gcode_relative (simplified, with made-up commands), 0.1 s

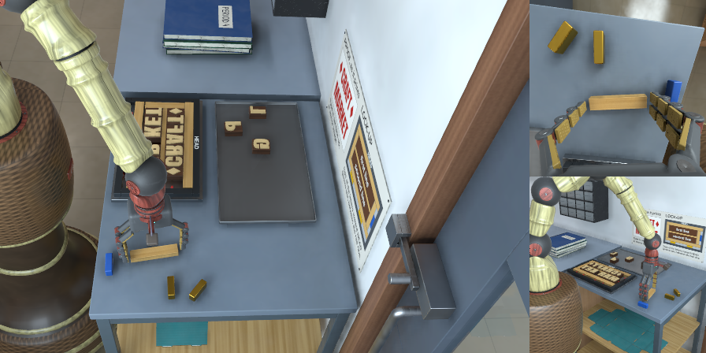R 454 -308 21, 0 0 -100, -98 -18 0, 121. Base. Camera 573 -1047 1197, 10 63 -77, 99 -5 9

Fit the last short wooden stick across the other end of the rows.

G91 G1 X0.5 Y0.3 Z0.0 A0.0 B0.0 C0.0 S102.3
